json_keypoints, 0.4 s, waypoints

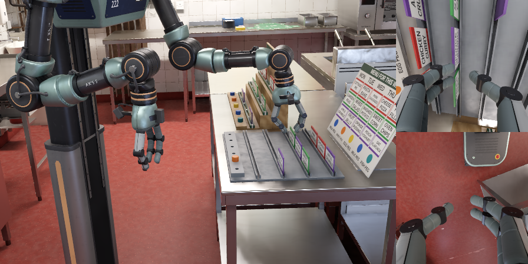R 279 -245 167, 0 1 -100, -2 100 1, 26, tips 0 -22 146, 12 21 147, -12 21 147. L 547 250 101, 14 5 -99, -94 -30 -15, 22, tips 0 20 146, 12 -19 147, -12 -19 147. Base. Camera 736 -1111 594, -33 88 -35, 94 34 -4
{"right": {"points": [279.8, -246.1, 287.0, 279.8, -268.3, 166.9, 279.0, -222.3, 167.2], "thumb": [0.0, -22.1, 145.5], "index": [11.5, 21.0, 146.5], "middle": [-11.5, 21.0, 146.5]}, "left": {"points": [529.9, 243.6, 219.7, 527.5, 243.6, 97.9, 567.1, 256.3, 104.4], "thumb": [0.0, 20.0, 145.6], "index": [11.5, -19.0, 146.7], "middle": [-11.5, -19.3, 147.0]}, "base": [0.0, 0.0, 0.000]}

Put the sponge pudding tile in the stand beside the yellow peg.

{"right": {"points": [278.6, -242.4, 287.5, 278.9, -264.8, 167.4, 278.1, -219.0, 167.6], "thumb": [0.0, -22.6, 146.1], "index": [11.5, 21.1, 146.2], "middle": [-11.5, 21.1, 146.2]}, "left": {"points": [528.1, 248.3, 219.6, 526.3, 247.3, 97.7, 565.8, 260.0, 104.3], "thumb": [0.0, 19.7, 146.0], "index": [11.5, -18.7, 146.7], "middle": [-11.5, -19.4, 146.9]}, "base": [44.8, -43.6, 0.036]}
